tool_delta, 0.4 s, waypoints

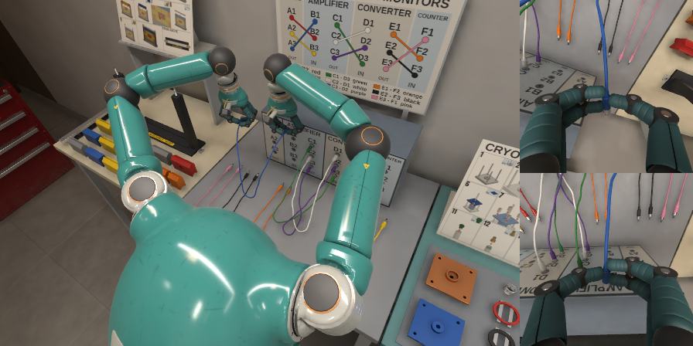R 19 639 741, 6 99 10, -84 0 55, 3, tips 0 -11 129, 12 9 130, -12 10 131. L -123 635 798, 7 99 11, -96 4 29, 4, tips 0 12 129, 12 -9 130, -12 -10 131. Base. Camera 868, -7 74 67, 100 10 0

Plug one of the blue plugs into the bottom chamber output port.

R494564539500499500497t500512492i500490494m500488494 L473560525500500500496t500487492i500510495m500511493 B500500500
